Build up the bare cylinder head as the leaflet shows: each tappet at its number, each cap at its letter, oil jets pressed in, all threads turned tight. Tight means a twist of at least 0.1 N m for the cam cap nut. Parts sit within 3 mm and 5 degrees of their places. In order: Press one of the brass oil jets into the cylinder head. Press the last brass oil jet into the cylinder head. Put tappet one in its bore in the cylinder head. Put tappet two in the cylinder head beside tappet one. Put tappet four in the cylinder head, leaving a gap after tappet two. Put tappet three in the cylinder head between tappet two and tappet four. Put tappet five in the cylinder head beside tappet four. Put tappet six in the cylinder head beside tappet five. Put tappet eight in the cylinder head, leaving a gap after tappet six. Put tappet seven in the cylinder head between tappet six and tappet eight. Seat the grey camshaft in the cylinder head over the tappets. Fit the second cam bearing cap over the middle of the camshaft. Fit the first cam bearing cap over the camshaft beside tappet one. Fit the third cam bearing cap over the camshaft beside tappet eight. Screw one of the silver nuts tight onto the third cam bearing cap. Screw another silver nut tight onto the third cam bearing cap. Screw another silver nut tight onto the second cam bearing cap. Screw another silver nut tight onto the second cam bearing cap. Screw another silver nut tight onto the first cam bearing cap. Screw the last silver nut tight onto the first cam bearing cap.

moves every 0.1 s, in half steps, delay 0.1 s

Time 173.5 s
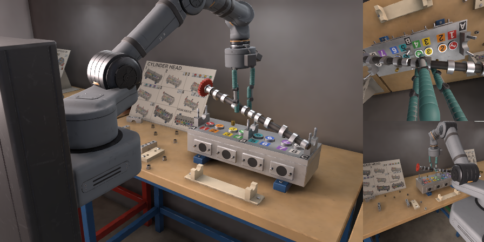C519 R554579516506600494401507515039e506491483

R497486497498502499500
R495486496498504499500
R495486496
R495486496497504500500
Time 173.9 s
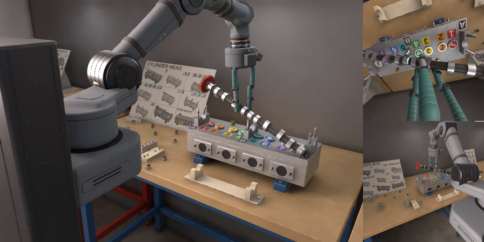C519 R554579516506600494402507517040e506491483

R497482497
R498480496
R498480496
R497478497
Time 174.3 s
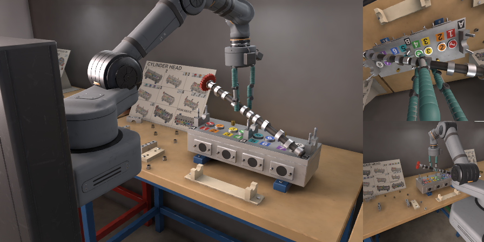C519 R554578516505600493402507518040e506491483

R497478497
R497480497
R497484497
hold
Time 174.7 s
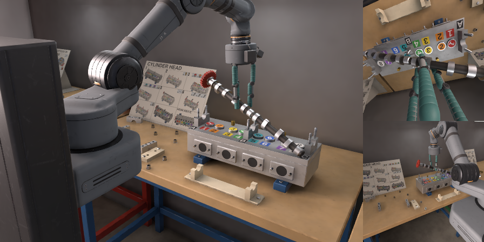C519 R554576516505600493402506518040e506490482

hold
hold
hold
hold
